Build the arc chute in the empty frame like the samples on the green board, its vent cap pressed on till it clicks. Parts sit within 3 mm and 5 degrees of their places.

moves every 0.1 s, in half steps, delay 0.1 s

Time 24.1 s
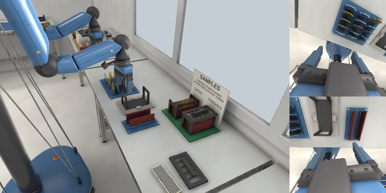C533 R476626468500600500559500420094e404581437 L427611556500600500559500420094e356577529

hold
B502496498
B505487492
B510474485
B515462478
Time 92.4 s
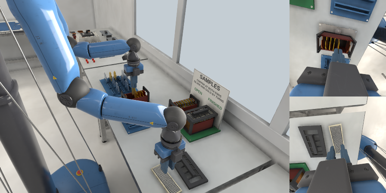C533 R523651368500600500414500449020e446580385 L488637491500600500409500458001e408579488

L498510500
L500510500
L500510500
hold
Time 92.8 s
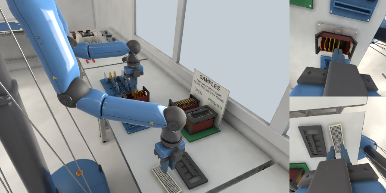C533 R523651368500600500414500449020e446580385 L488639491500600500409500458001e408579488

hold
hold
L500520500
L500542500
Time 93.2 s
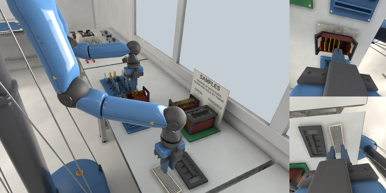C533 R523651368500600500414500449020e446580385 L488640491500600500409500458001e407579488

L500542500
L500530500
L500516498
hold
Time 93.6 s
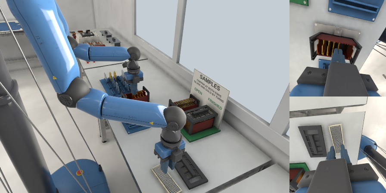C533 R523651368500600500414500449020e446580385 L488648492500600500409500458002e408579488

hold
hold
L498496498
L498484498
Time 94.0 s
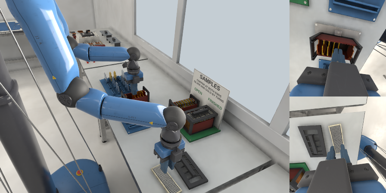C533 R523651368500600500414500449020e446580385 L488648492501600500409501458001e408579488

L500472498
L500464498500500500500
L500462498
L500464500
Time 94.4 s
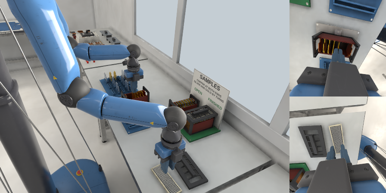C533 R524651368500600500414500449020e446580385 L488643491500600500409500458001e408579488

L500466500
L500466500
L500470500
L500474500
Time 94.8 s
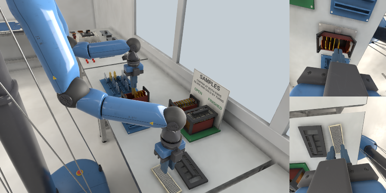C533 R523651368500600500414500449020e446580385 L488635491500600500409500458001e408579488

L500484500
hold
hold
L500506502
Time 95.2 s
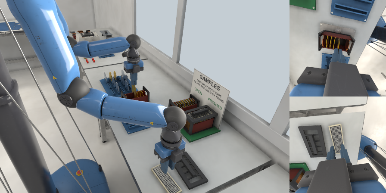C533 R523651368500600500414500449020e446580385 L488632491500600500409500458001e408579488

L500512502
L498514502
L498514500
L500522500
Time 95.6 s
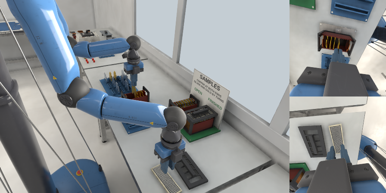C533 R523651368500600500414500449020e446580385 L488634492500600500409500458001e408579488

L500530500
L500540500
L498546500
L500540500
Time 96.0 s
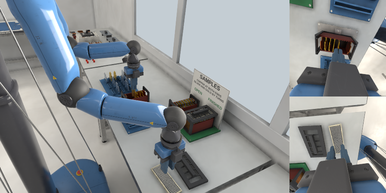C533 R523651368500600500414500449020e446580385 L488641492500600500409500458001e408579488

L500530500
L500514500
hold
hold
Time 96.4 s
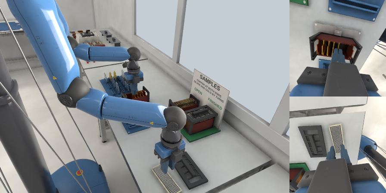C533 R523651368500600500414500449020e446580385 L488648492500600500409500458001e408579488

L498500500500500500510
L498500500500500500508
hold
hold
L500496500
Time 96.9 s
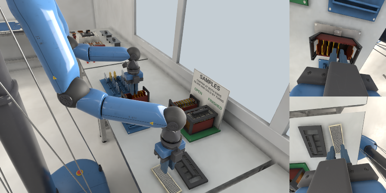C533 R523651368500600500414500449020e446580385 L487648492500600500409500458011e408579488

L499484504
L493472515
L479476541
L463486568
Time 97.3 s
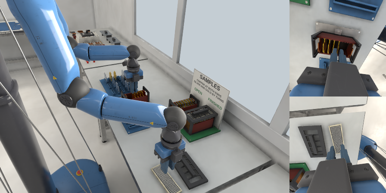C533 R524651368500600500414500449020e446580385 L487644493500600500409500458009e407579488

L454494586
L452498592
L452500594
L452500594
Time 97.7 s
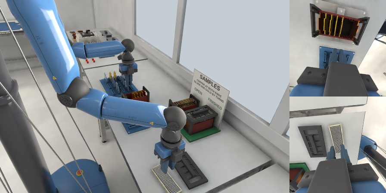C533 R523651368500600500414500449020e446580385 L478642510500600500409500458009e400580491

L452500594
L452500594
L452500594
L452500594
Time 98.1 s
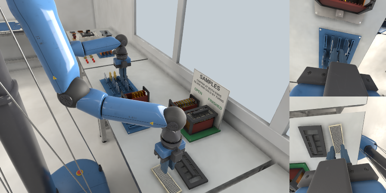C533 R523651368500600500414500449020e446580385 L467642531500600500409500458009e397581494

L454500595
L454500595
L456500593
L460502584
